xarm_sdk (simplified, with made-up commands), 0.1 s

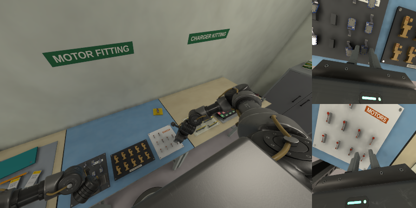R 391 -339 37, 19 16 -97, 64 -77 0, 28. L 373 208 21, 31 0 -95, 0 -100 0, 28. Base. Camera 123 -36 796, 63 -31 -71, -44 -90 0
right.set_servo_cartesian([391.0, -339.3, 37.5, 179.9, -14.2, 39.7])
right.set_gripper_position(214)
left.set_servo_cartesian([372.5, 208.3, 21.3, -179.8, -17.9, 0.0])
left.set_gripper_position(218)
base.move(0.0, 0.0, 0.0)

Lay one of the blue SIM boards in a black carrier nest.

right.set_servo_cartesian([390.8, -339.4, 37.6, 179.9, -14.2, 39.6])
left.set_servo_cartesian([372.6, 208.5, 21.2, -179.9, -17.9, 0.0])
